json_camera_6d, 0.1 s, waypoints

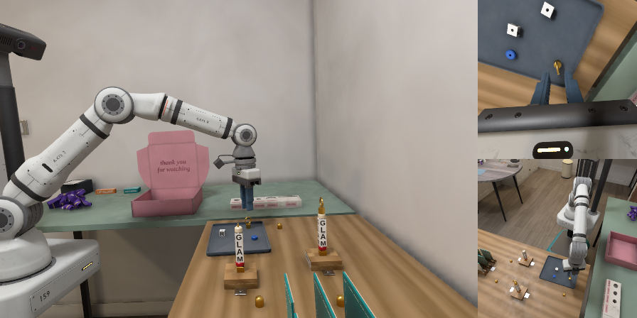R 27 148 894, 6 99 11, -43 -8 90, 22. Camera 329, -6 -99 -11
{"arm": {"position": [0.027, 0.148, 0.894], "rotation": [-0.899, 0.098, -0.427, -0.435, -0.075, 0.897], "gripper": 0.022}}

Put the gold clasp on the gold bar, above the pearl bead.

{"arm": {"position": [0.027, 0.148, 0.894], "rotation": [-0.903, 0.099, -0.417, -0.425, -0.076, 0.902], "gripper": 0.022}}
